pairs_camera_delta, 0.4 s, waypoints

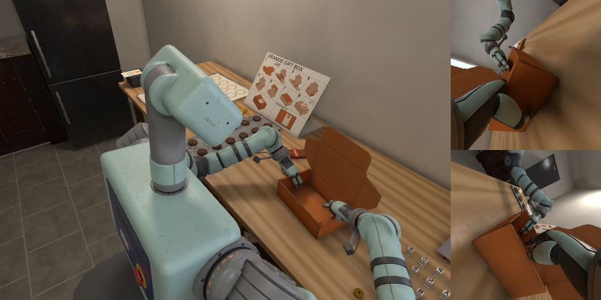R 343 210 876, 15 46 87, -47 -75 47, 0, tips 10 63 92, 18 86 105, 2 57 107. L 257 128 1046, 37 73 57, -46 -39 80, 3, tips 10 -35 101, 17 -50 103, 4 -51 105. Base. Camera 757, 0 -79 -61

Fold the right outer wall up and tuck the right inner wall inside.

R: position x=+4 y=+1 z=+5 rotation rx=+1.2 ry=-1.7 rz=+1.1 grip=+37 thumb thumb_x=+4 thumb_y=-56 thumb_z=+11 index index_x=+0 index_y=-29 index_z=+1 middle middle_x=+1 middle_y=+0 middle_z=-2 | L: position x=+4 y=+1 z=+5 rotation rx=-0.2 ry=+0.0 rz=+0.1 grip=-3 thumb thumb_x=+6 thumb_y=-23 thumb_z=-11 index index_x=+0 index_y=+15 index_z=-6 middle middle_x=+0 middle_y=+14 middle_z=-5 | base forward=+1 left=-1 turn_left=+0.0
